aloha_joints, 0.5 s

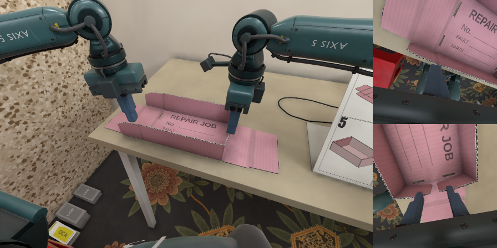R joints 106 10 -99 83 -73 86 -17, 461 12 72, 0 0 -100, 100 -3 0, 44. L joints 111 65 -97 117 -72 90 -117, 385 250 94, 0 -14 -99, 18 -97 14, 0. Torso joints 256. Base. Head 17 42. Camera 107 25 370, 71 22 -67, 30 -95 0
[1.932, 1.139, -1.694, 2.046, -1.256, 1.576, -2.044, 0.00, 1.857, 0.182, -1.730, 1.457, -1.281, 1.500, -0.297, 0.40, 0.256, 0.000, 0.000, 0.000, 0.303, 0.741]

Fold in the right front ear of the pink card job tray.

[1.946, 1.241, -1.687, 2.116, -1.267, 1.636, -2.066, 0.00, 1.840, 0.177, -1.741, 1.452, -1.286, 1.492, -0.300, 0.41, 0.255, 0.000, 0.000, 0.000, 0.303, 0.741]
